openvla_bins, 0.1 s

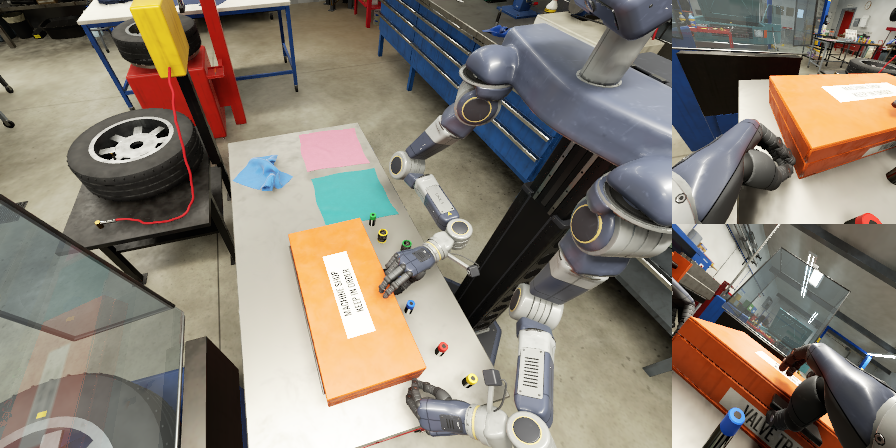R 146 175 795, -59 75 32, -61 -15 -78, 59, tips 14 8 125, 23 82 126, 6 81 125, -10 40 66, -21 39 60. L 189 377 709, -17 -2 99, 97 -20 16, 0, tips 14 -40 124, 23 -48 124, 6 -50 125, -9 -41 60, -21 -40 55. Base. Camera 817, -1 -63 -77

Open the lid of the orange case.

128 128 128 128 128 128 118 128 129 128 128 128 128 128 128 128 128 128 128 128 128 128 128 128 129 128 128 128 0 128 128 128 128 128 128 128 128 128 128 128 128 128 128 128 128 128 128
